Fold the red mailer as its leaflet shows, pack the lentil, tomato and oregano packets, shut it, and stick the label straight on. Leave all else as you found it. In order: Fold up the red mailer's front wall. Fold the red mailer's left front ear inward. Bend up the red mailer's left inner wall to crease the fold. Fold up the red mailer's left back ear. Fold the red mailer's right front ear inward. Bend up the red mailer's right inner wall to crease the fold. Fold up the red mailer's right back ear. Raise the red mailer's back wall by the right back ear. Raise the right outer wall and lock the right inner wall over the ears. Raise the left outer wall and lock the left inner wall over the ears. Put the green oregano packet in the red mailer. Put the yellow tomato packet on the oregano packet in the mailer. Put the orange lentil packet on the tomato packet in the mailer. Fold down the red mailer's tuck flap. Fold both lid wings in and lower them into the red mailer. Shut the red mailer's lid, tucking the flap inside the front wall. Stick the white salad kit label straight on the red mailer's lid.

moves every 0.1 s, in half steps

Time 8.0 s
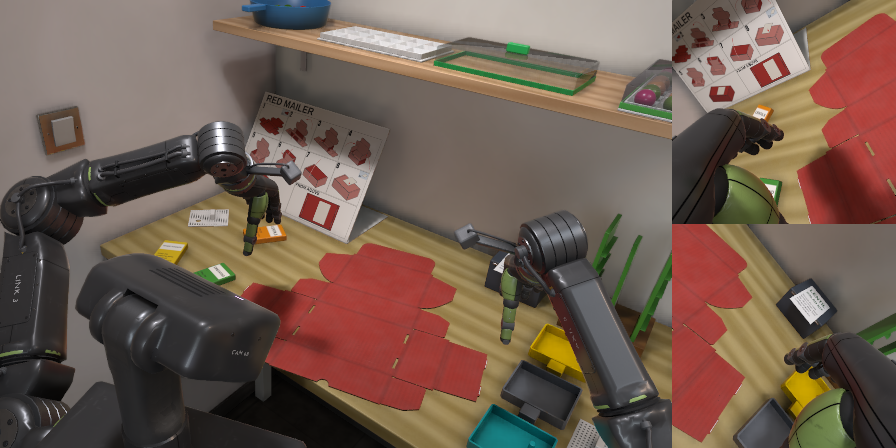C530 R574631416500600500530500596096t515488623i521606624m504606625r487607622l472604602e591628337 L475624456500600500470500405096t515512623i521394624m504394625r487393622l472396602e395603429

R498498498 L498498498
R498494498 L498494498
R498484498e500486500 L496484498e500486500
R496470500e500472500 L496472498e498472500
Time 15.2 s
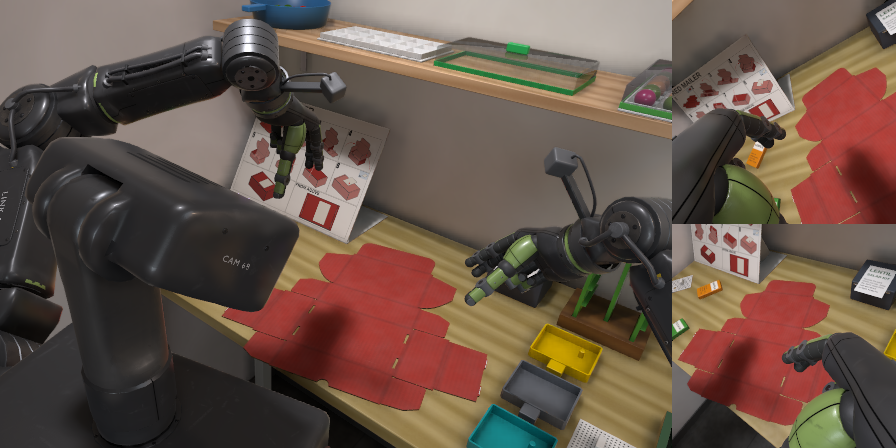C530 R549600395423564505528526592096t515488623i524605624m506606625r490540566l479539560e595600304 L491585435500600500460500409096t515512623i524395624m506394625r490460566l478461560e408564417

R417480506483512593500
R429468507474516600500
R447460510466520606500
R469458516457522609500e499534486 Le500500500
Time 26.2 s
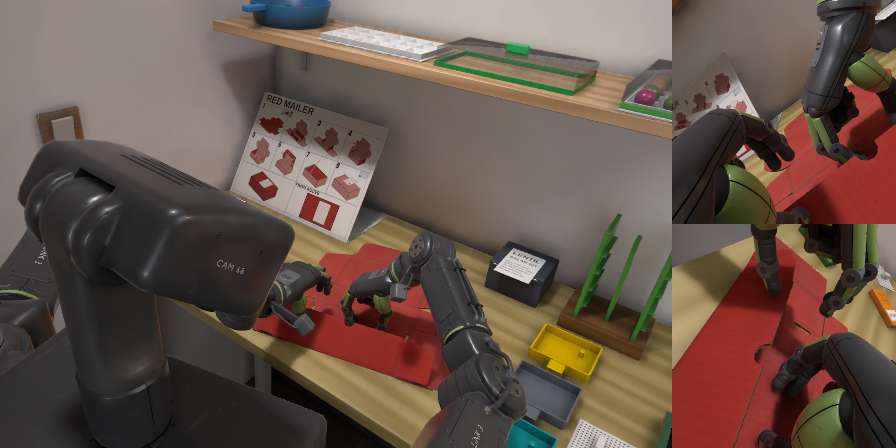C530 R523673455501600501412500547038t515520624i524572625m506574625r490540567l478539560e555632374 L500661454529585544454553429043t514480624i524422625m506423625r490460566l479461560e403608430

Ri502518502e496508500 L489484487506496496500t500505500e496492500
L487468481504492498500e498484500
Rm500496501 L487460481494482502500t500503500e512478501
L485456483486474503500e520466502
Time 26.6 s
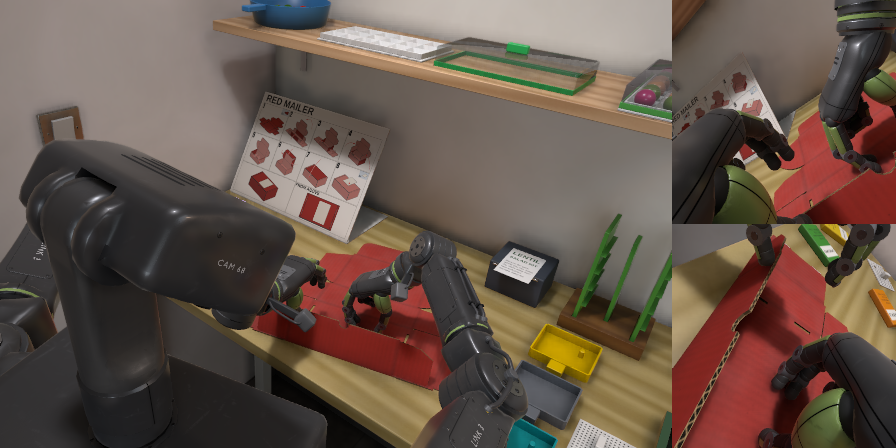C530 R523673455500600500412500547035t515522624i524572626m506570626r490540567l478539560e555632374 L497654450525585546461552424049t514487624i524422625m506423625r490460566l479461560e403605430

Rm500501500 L472468474474466498500
Rt500499500 L453484460467460491500t501499500
Ri501518501m500502500 L434498447459454485500t501498500
L420508440455450480500e468510496
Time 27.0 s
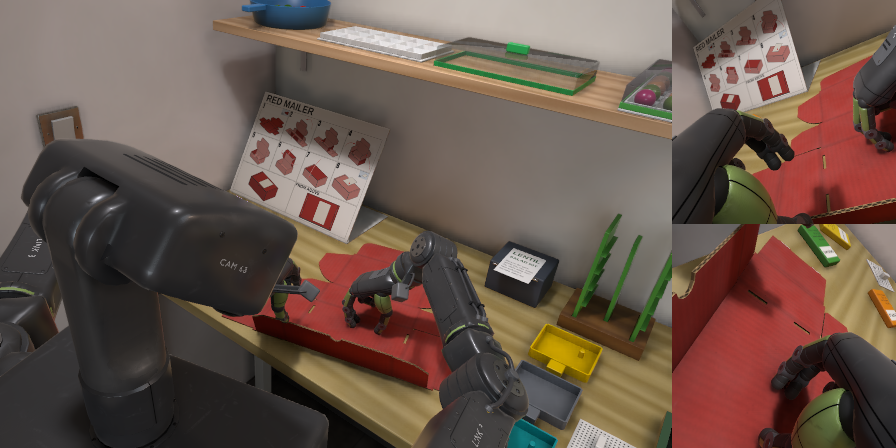C530 R523673455500600500412500547035t515522624i524572626m506571625r490540567l478539560e555632374 L486651440520594529491531405048t515486624i524422625m506423625r490460566l479461560e403603429

L420516442458448479500t500498500e464514495
Rm500501500 L430520448461450481500e472520494
Rm500502500 L453532464473454486500
L475546482487458493500
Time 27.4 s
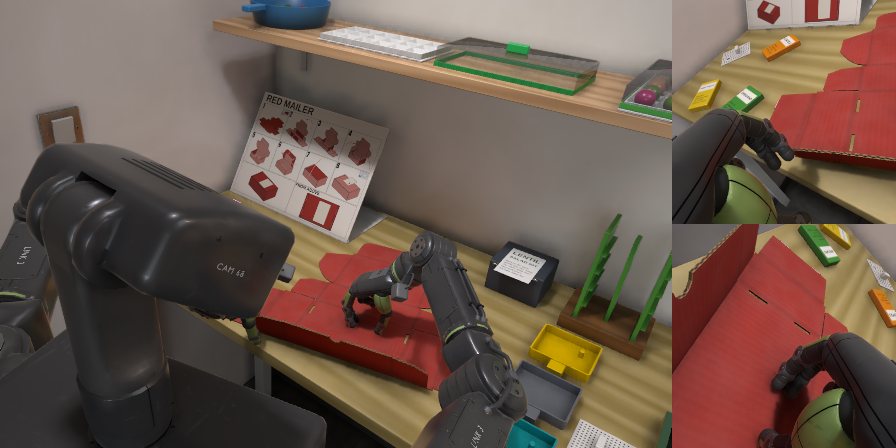C530 R523673455500600500412500547036t515521624i524572625m506572625r490540567l478539560e555632374 L473656430525596515528508404047t515484624i524422625m506423625r490460566l479461560e397607429

Rm500501500 L492554495494464498500
L502554506498472500500
Ri501519501 L507550519498482500500
L510542527500492500500e512516501
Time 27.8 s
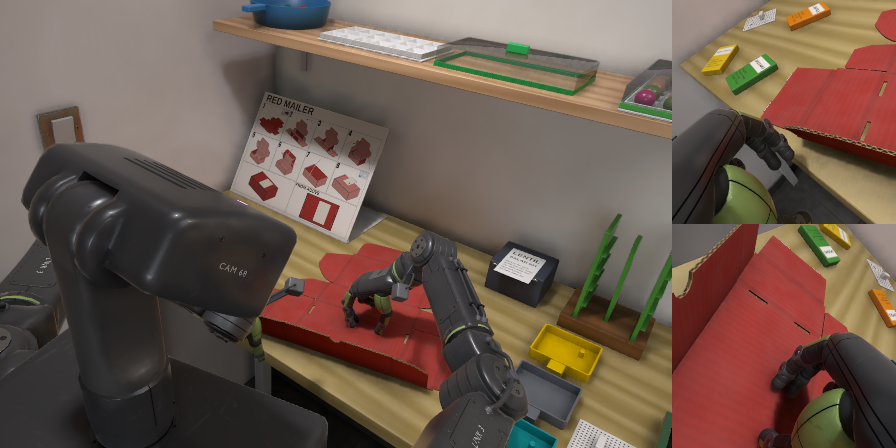C530 R523673455500600500412500547037t515521624i524572625m506573625r490540567l478539560e555632374 L474667432523596517545506411047t515484624i524422625m506423625r490460566l479461560e404615430

Rm500499500 L509530535
L511516539500506500500
L511508539498518500500
L511500541500530500500
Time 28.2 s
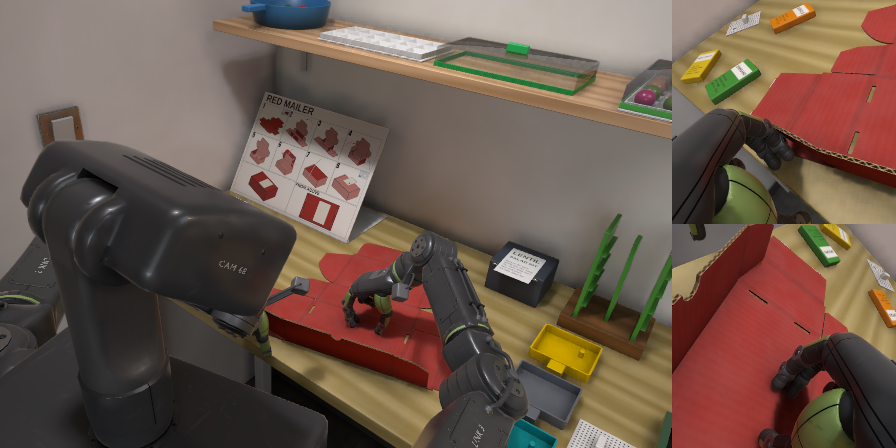C530 R523673455500600500412500547036t515521624i524573625m506572625r490540567l478539560e555632374 L476671439524596515537506407047t515484624i524422625m506423625r490460566l479461560e403616429

L511496539500540500500
L513494533500548502500e455476490
L516492523500550504500
L521490516500550506500
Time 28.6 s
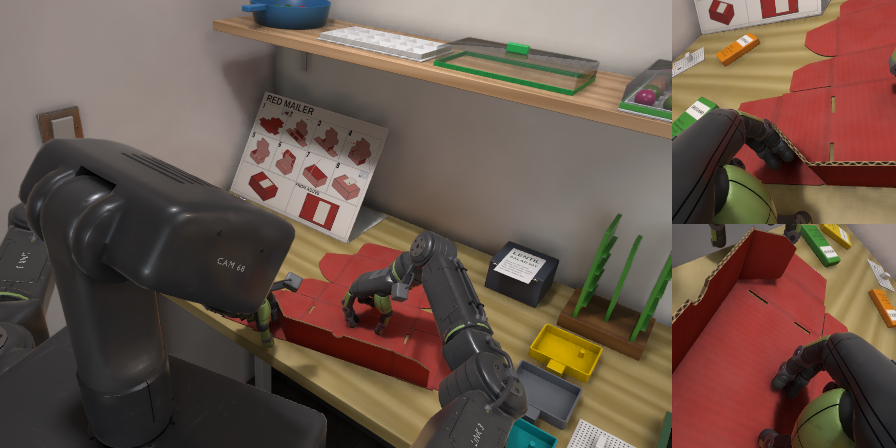C530 R523673455500600500412500547036t515521624i524572625m506572625r490540567l478539560e555632373 L480669445525597507503506400047t515484624i523422625m506423625r490460566l479461560e394611428

L522488506499548508500
L522486500501546510500
L525484492503540514500i501500501
L527484484504532520500e531472508
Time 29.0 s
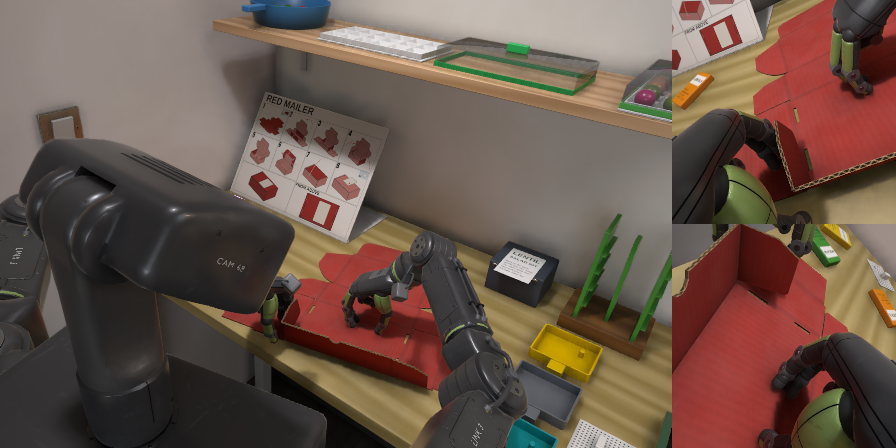C530 R523673455500600500412500547036t515521624i524572625m506572625r490540567l478539560e555632373 L484667444519598501474506404047t515484624i524422625m506423625r490460566l479461560e392608427

L530484476506522523500e549468512
L528486472506514521500
Rm500501500 L522490476505508514500
L515496483503502508500i500501499
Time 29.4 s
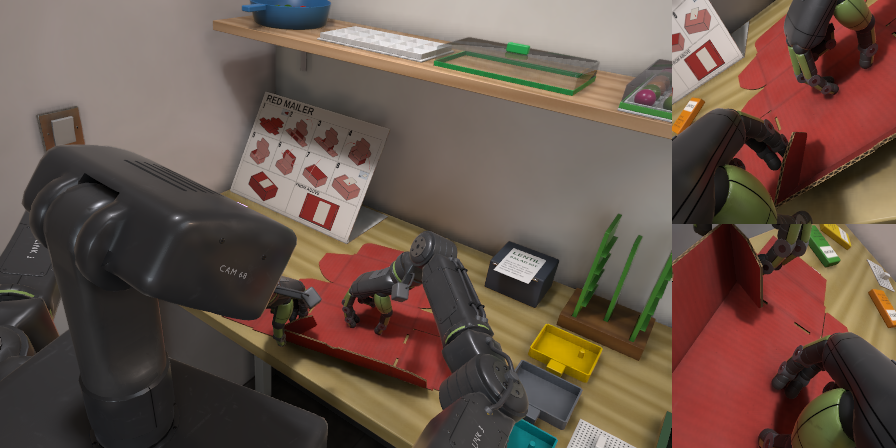C530 R523673455500600500412500547036t515521624i524572625m506572625r490540567l478539560e555632374 L489664438504600505461506408047t515484624i524422626m506423625r490460566l479461560e402603429

L507500492
hold
Ri501519500
Li500501500
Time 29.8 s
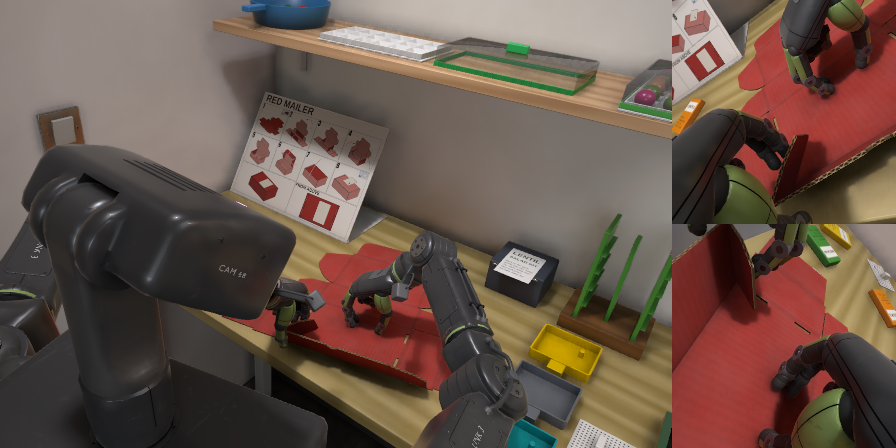C530 R523673455500600500412500547037t515521624i524573625m506573625r490540567l478539560e555632374 L490664438503600505461506408047t515484624i524422625m506423625r490460566l479461560e404602430

hold
Ri501518501
Rt500501500i500512501 L500502502
Rt500507499i500501501m500497500r500500498l501500499 L500502504
Rt501512498i499496500m500495499r500500497l501500497 Li500502500
